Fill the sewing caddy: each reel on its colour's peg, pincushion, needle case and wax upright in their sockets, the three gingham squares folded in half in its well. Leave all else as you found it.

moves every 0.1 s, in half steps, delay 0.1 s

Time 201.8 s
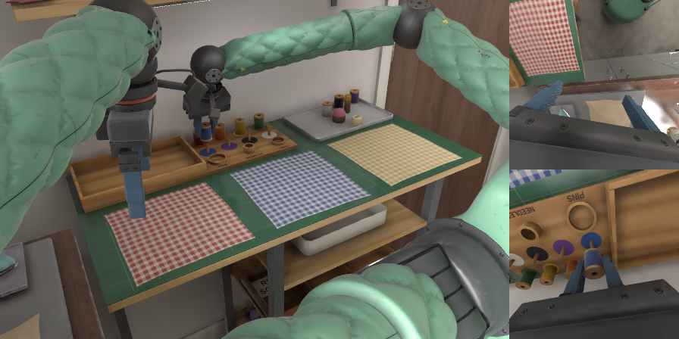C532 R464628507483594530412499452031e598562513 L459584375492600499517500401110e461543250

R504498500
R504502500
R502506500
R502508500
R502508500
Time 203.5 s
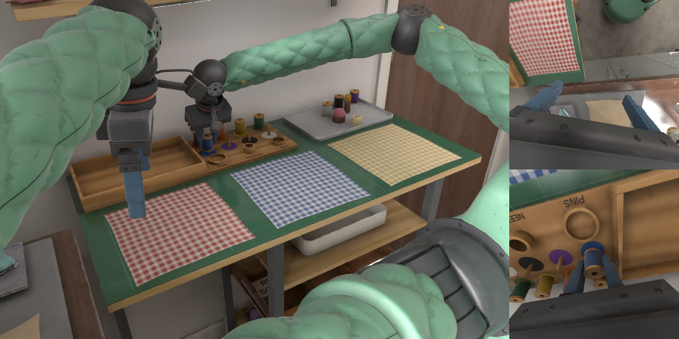C532 R465636507483594530412499452031e597566514 L459584375492600499517500401110e461543250

R502508500
R502506498
R504502498
hold
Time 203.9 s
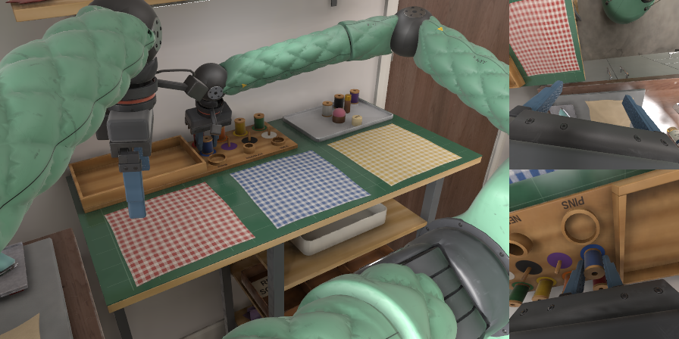C532 R464638507483594530412499452031e597567514 L459584375492600499517500401110e461543250

hold
R502496500500500500511
hold
hold
hold
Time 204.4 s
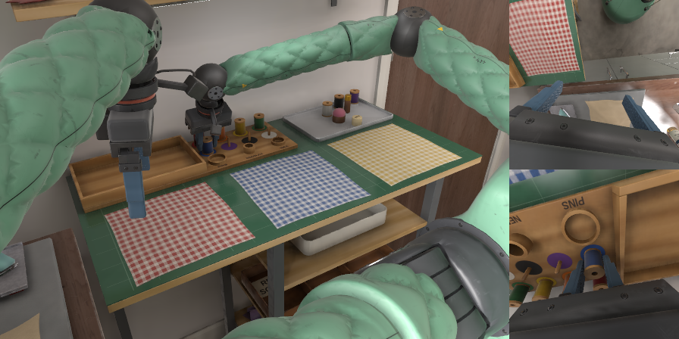C532 R464638507483594530412500452041e597567514 L459584375492600499517500401110e461543250

hold
hold
R504484500
R504470500
R504450500
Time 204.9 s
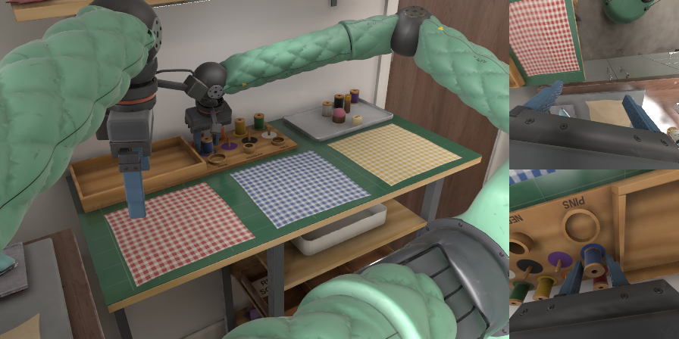C532 R465636507483594530412500452042e597567514 L459584375492600499517500401110e461543250

R506440502
R523440514
R542450529
R566470545502500502500
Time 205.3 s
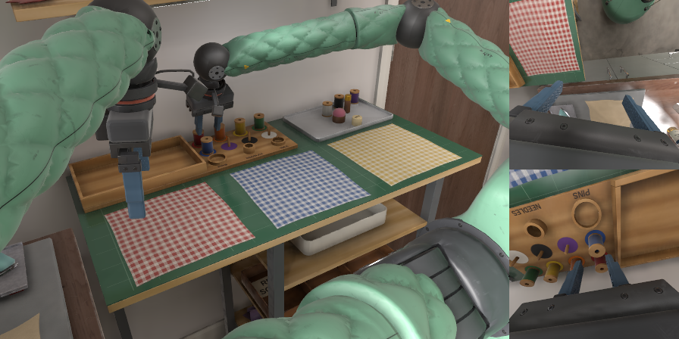C532 R468625509483594530412500452042e600562514 L459584375492600499517500401110e461543250

R579488556e568496524
R585496559
R585496557502500500500
R585496559
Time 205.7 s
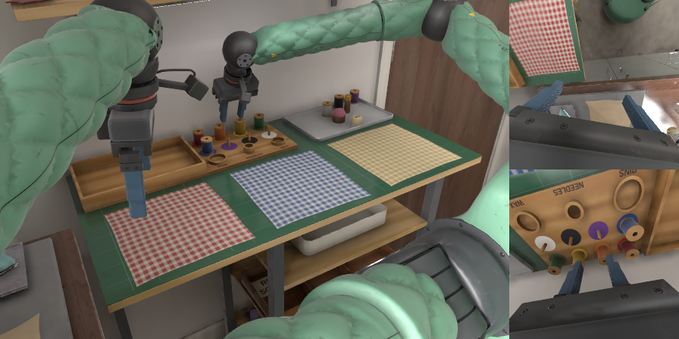C532 R484623521482593531412499452042e617559519 L459584375492600499517500401110e461543250

R583496557
R585498559502502500500
R587498561e579508514
R585496559502500502500e575506510
